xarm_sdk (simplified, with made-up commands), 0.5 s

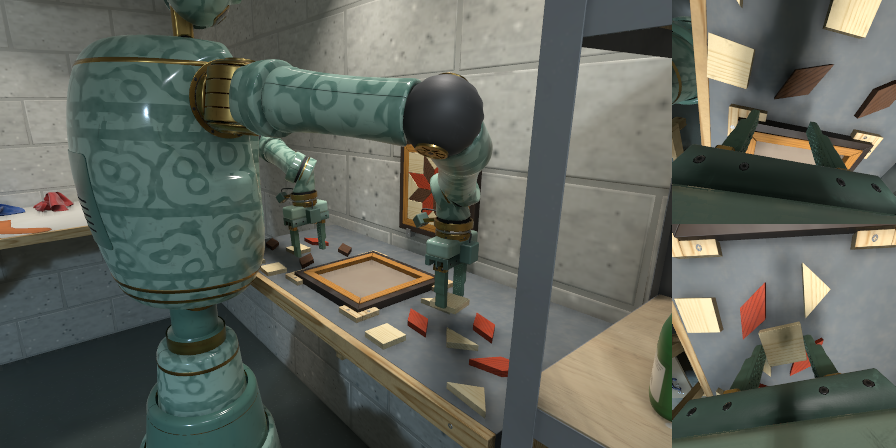R 378 -384 924, 1 0 -100, 98 18 0, 54. L 326 38 919, 6 -4 -100, 100 2 6, 67. Base. Camera -226 -869 1275, 55 79 -26, 81 -58 -2
right.set_servo_cartesian([378.5, -384.4, 923.7, 179.7, 0.2, 100.3])
right.set_gripper_position(415)
left.set_servo_cartesian([325.7, 37.6, 919.3, 176.7, 2.4, 91.1])
left.set_gripper_position(515)
base.move(0.0, 0.0, 0.0)

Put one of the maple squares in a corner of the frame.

right.set_servo_cartesian([347.3, -272.2, 922.9, 179.8, 0.3, 94.6])
right.set_gripper_position(393)
left.set_servo_cartesian([353.4, 122.6, 918.8, 178.2, 1.0, 92.2])
base.move(0.1, 0.1, 0.0)
